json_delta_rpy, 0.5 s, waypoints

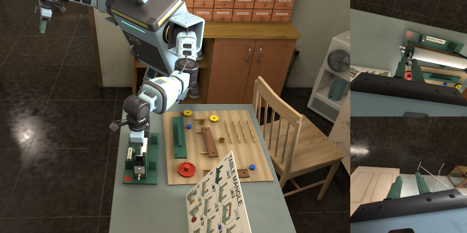R 446 -382 304, 30 -15 -94, 42 91 -1, 37. L 611 516 183, 0 0 -100, -74 -67 0, 16. Base. Camera 1205 1200 1128, -58 -49 -65, -67 74 4

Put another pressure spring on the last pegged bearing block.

{"right": {"position": {"x": 0.2, "y": -0.2, "z": -0.1}, "rotation": {"roll": 0.0, "pitch": 0.0, "yaw": -0.4}}, "left": {"position": {"x": 0.0, "y": 0.0, "z": -14.0}, "rotation": {"roll": 0.0, "pitch": -0.1, "yaw": 0.0}, "grip": 0.00}, "base": {"forward": -0.1, "left": 0.0, "turn_left": 0.0}}
